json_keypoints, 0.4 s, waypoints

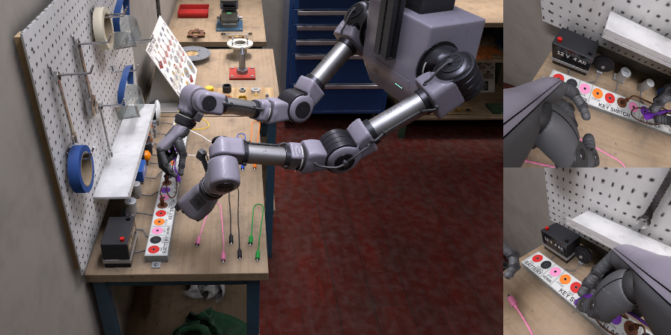R 700 -88 140, -8 42 -91, 99 -6 -11, 2, tips 15 38 124, 21 54 125, 5 57 126, -12 43 56, -28 40 51. L 682 42 126, -29 -72 -63, -86 -9 50, 10, tips 15 -29 108, 22 -64 110, 5 -43 74, -11 -40 66, -27 -37 59. Base. Camera 946 1152 1000, -30 -77 -56, -93 36 0
{"right": {"points": [709.7, -137.6, 248.3, 689.1, -87.2, 140.8, 711.3, -88.4, 138.3], "thumb": [15.1, 38.1, 124.2], "index": [21.1, 54.3, 124.8], "middle": [5.0, 56.8, 125.8], "ring": [-11.7, 42.6, 55.7], "little": [-27.8, 40.4, 50.9]}, "left": {"points": [716.9, 128.1, 201.3, 669.0, 40.3, 133.3, 694.6, 43.1, 118.2], "thumb": [15.1, -28.7, 108.3], "index": [22.4, -63.7, 109.6], "middle": [5.0, -43.3, 73.9], "ring": [-11.3, -40.4, 65.8], "little": [-27.0, -37.4, 59.2]}, "base": [0.0, 0.0, 0.000]}

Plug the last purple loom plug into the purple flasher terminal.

{"right": {"points": [713.9, -159.4, 245.0, 705.6, -139.7, 126.5, 723.9, -147.9, 125.5], "thumb": [17.0, 57.5, 116.3], "index": [20.1, 45.3, 121.1], "middle": [5.0, 45.7, 120.6], "ring": [-11.6, 42.6, 55.5], "little": [-27.6, 40.5, 51.1]}, "left": {"points": [716.6, 128.4, 201.3, 668.7, 40.5, 133.3, 694.4, 43.3, 118.2], "thumb": [15.1, -28.1, 108.4], "index": [22.7, -63.7, 109.6], "middle": [5.0, -43.3, 74.0], "ring": [-11.4, -40.4, 65.9], "little": [-27.5, -37.3, 58.7]}, "base": [-0.1, -0.2, 0.000]}
